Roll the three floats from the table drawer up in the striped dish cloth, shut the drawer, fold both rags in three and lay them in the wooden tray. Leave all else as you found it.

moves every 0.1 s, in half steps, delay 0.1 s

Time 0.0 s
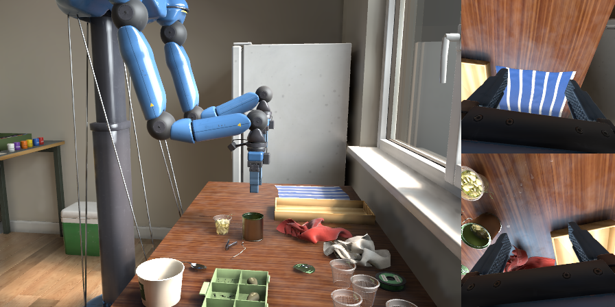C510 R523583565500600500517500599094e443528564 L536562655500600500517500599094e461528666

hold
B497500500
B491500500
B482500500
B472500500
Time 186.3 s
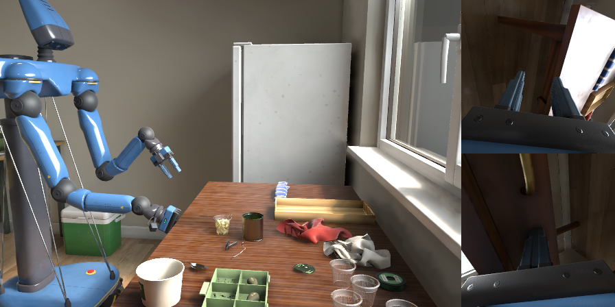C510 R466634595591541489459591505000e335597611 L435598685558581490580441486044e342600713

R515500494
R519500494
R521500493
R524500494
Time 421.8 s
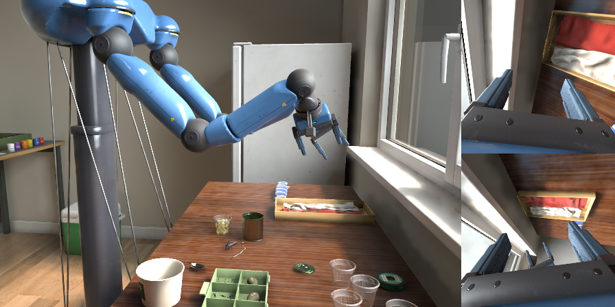C510 R568537523537577552407534515094e478528513 L600553596558581490420559510080e493531622

R500458500e500460500 L500460500e500460500
R500460500e500460500 L500460500e500462500
R500462500e498462501 L500462500e498462501
R500462500e498462501 L498462501e498462501
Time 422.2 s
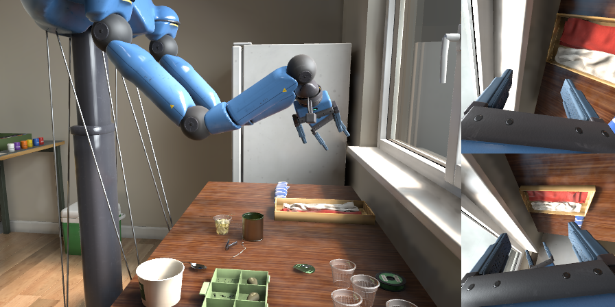C510 R568530523537577552407534515094e478521513 L600546596558581490420559510080e493524622

R498458501e500460500 L498460501e500460500
R498462501e498462501 L500462500e498460501
R500472500e496464500 L500470500e496462502
R500484500e496478500 L500482500e496476502
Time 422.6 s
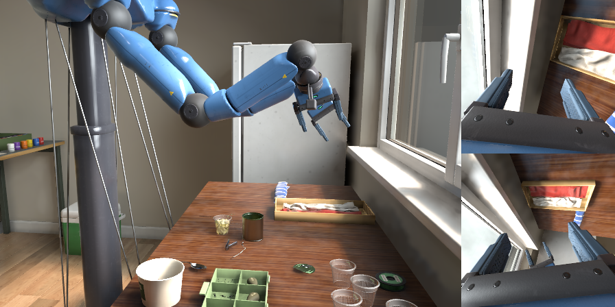C510 R568521523537577552407534515094e478512514 L600537596558581490420559510080e493515622

hold
hold
hold
R500496500
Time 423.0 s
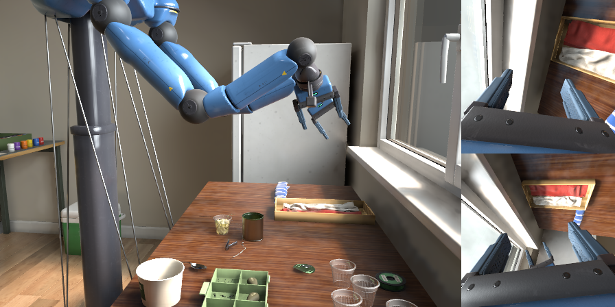C510 R568520523537577552407534516094e477509514 L600536596558581490420559510080e493512622

hold
L496500500
L487512501501500502500
L479528503502500504505
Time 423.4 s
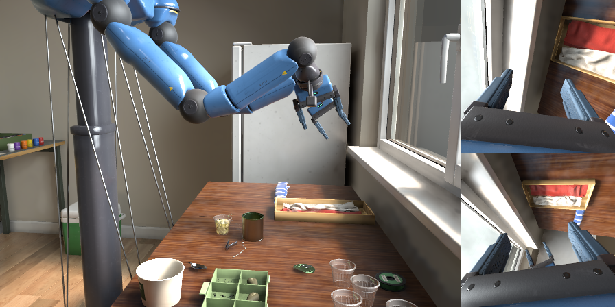C510 R568520523537577552407534515094e478509514 L600537596558581490420559510080e493513622

L469546503501500506500
L459560501500500509509
L452572501500500511500
L451578504503500512503
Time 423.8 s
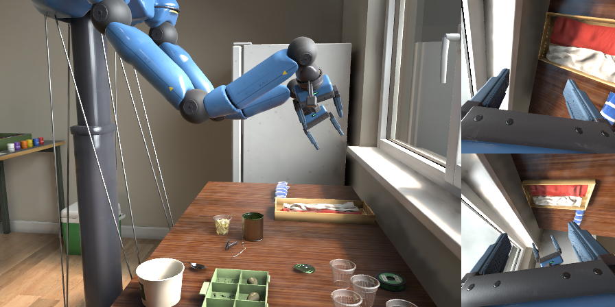C510 R568520523537577552407534515094e478509514 L592548596553584491416554510089e487517623

L453580503503500512500
L455582502501500513500
L457582502502500514500
L460582503504500514500
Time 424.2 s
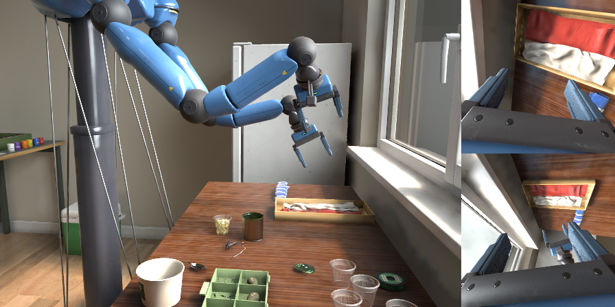C510 R568520523537577552407534515094e478509514 L582567597545589492411545511092e480522625

L462582504503500512500
L462584504504500514500
L466578502504500514500
L470570502503500512500
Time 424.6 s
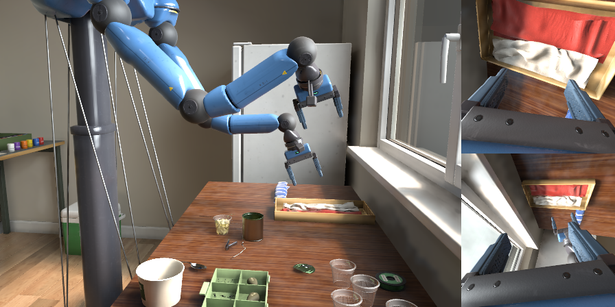C510 R568520523537577552407534515094e478509514 L574585598535594495407535512092e477524625

L478554501501500508500
L487536499501500506500
L492520501
L496514502
